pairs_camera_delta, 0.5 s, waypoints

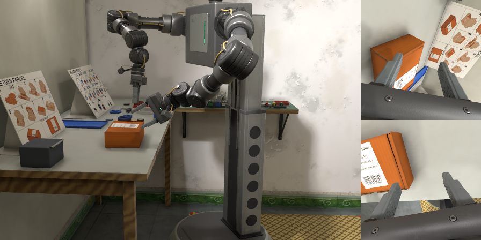R -211 -92 1820, -9 99 8, 0 -8 100, 70. L -162 -5 1514, -85 43 31, -50 -85 -19, 60. Base. Camera 459, 0 -98 -22

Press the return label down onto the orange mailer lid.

done
